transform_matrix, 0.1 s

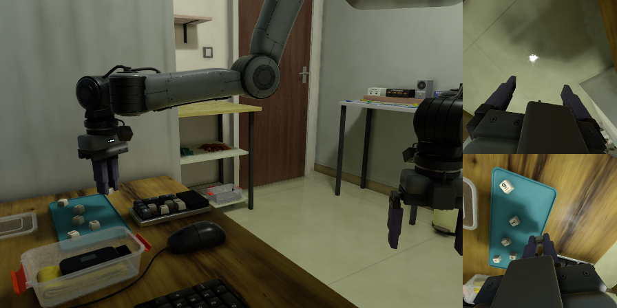R 269 -650 54, 0 0 -100, -96 28 0, 17. L 321 -10 19, 0 0 -100, 0 -100 0, 94. Base. Camera 910 -208 308, -94 -23 -24, -23 97 -1
right matrix: -0.277 -0.961 0.000 0.269 -0.961 0.277 -0.003 -0.650 0.003 -0.001 -1.000 0.054; gripper: 0.017
left matrix: 1.000 0.000 -0.001 0.321 0.000 -1.000 0.001 -0.010 -0.001 -0.001 -1.000 0.019; gripper: 0.094
base: 0.000 0.000 0.000

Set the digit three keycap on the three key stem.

right matrix: -0.416 -0.909 -0.001 0.264 -0.909 0.416 0.003 -0.611 -0.002 0.003 -1.000 0.054; gripper: 0.012
left matrix: 1.000 0.000 0.000 0.321 0.000 -1.000 0.000 -0.010 0.000 0.000 -1.000 0.019
